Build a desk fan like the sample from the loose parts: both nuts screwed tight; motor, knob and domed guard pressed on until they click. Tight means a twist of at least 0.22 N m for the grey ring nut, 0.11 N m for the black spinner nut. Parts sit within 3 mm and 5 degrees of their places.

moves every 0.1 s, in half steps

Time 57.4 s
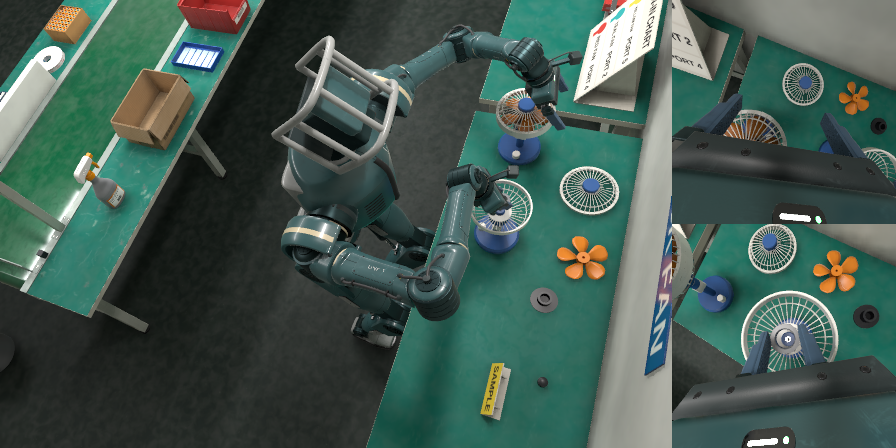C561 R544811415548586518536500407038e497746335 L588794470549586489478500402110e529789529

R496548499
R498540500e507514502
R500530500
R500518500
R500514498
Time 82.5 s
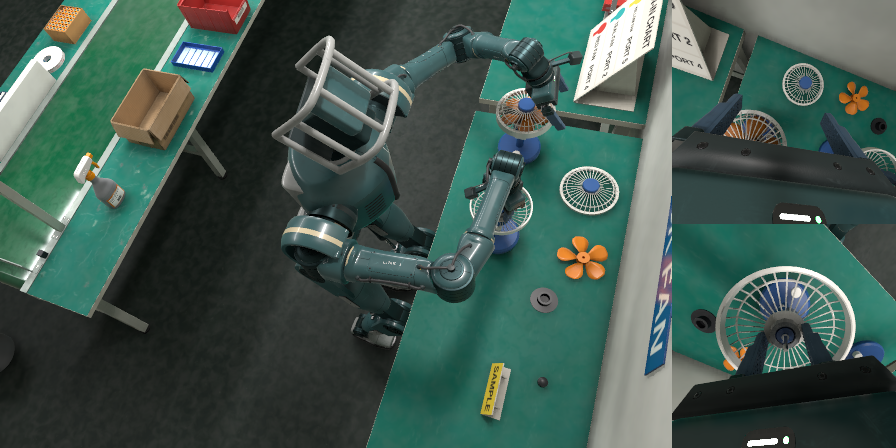C561 R543823414500600499446501584048e507764349 L588794470549586489478500402110e529789529

R500500500500436500500
R500500500500476500500
hold
R500500500500500500481
hold
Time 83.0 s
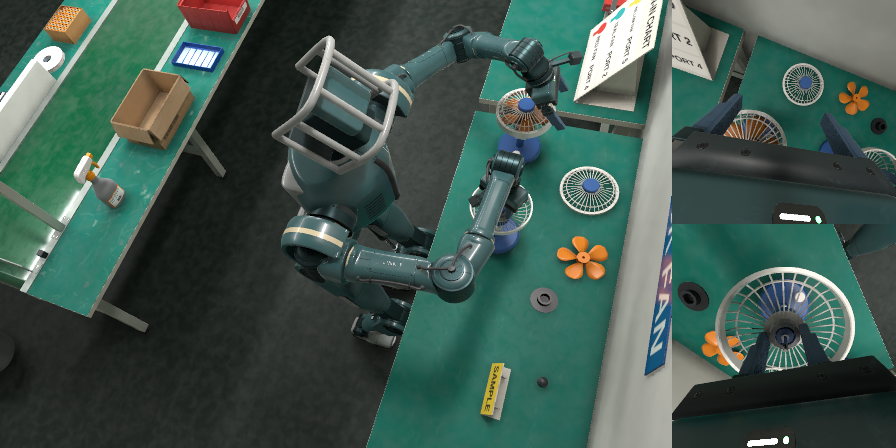C561 R543823414500600499431501572039e507765348 L588794470549586489478500402110e529789529

hold
hold
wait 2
R501502498500546500500
R501504498500590500500e500492502
R501504498500608500500
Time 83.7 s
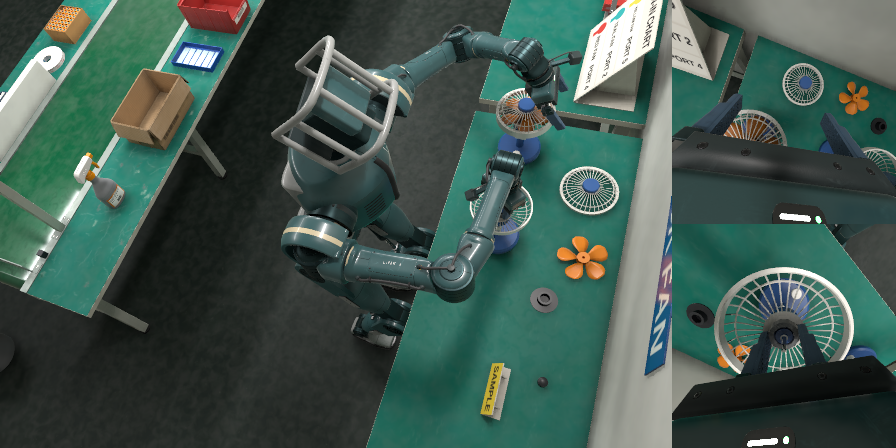C561 R543823414500600499457501590038e507764349 L588794470549586489478500402110e529788529

R501506498500610500500
R501506498500610500500
R501506498498610500500
R501506498498612500500
R501506498500612498500
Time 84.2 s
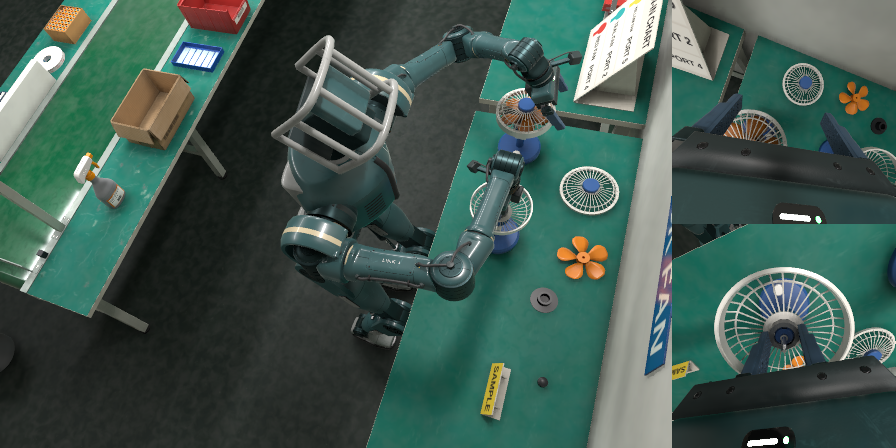C561 R543823414500600499553501585038e507762349 L588794470549586489478500402110e529788529

R501506496498610500500
R501506496498610500500
R501506496498610500500e499486502
R501506496498610500500
R499506496498612500500
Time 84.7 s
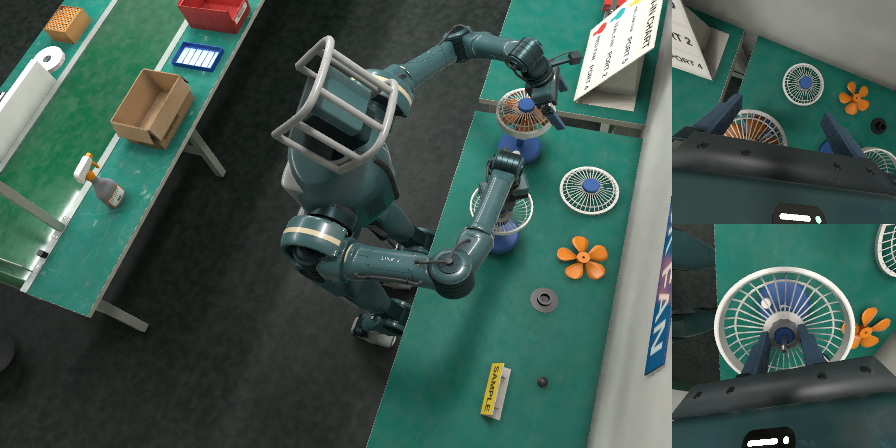C561 R543823414500600499600500502038e507760349 L588794470549586489478500402110e529789529

R500506498498612500500
R500506498498610500500
R499504496498610500500
R499504496500610500500
R500504498498610500500
